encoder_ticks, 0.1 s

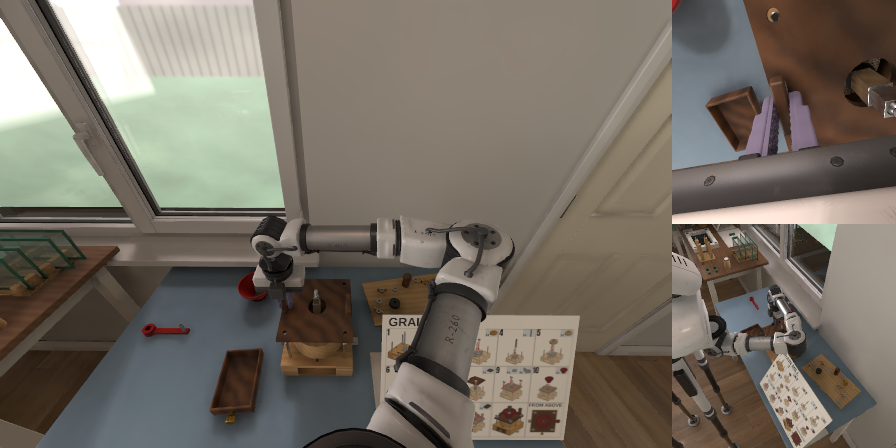R joints 31 100 -91 123 -83 83 82, 589 210 196, 1 1 -100, 18 -98 0, 13. Torso joints 675. Base. Camera 256 16 721, 79 15 -60, 18 -98 0
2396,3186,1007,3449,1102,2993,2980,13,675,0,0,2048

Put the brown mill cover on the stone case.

2392,3182,995,3449,1092,2988,2984,0,675,0,0,2048
